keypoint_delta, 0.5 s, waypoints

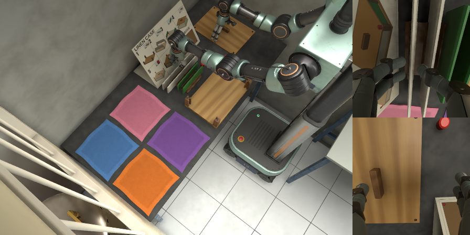R 234 1455 1143, 0 100 0, -62 0 -79, 126, tips 0 -75 146, 12 74 147, -12 74 147. L -26 1458 917, 0 100 0, 79 0 -62, 16, tips 0 17 145, 12 -16 146, -12 -16 146. Base. Camera 2368, -2 93 38, 100 2 0

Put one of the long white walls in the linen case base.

R500500500 L499531501496500504504500498t500500500i500500500m500500500
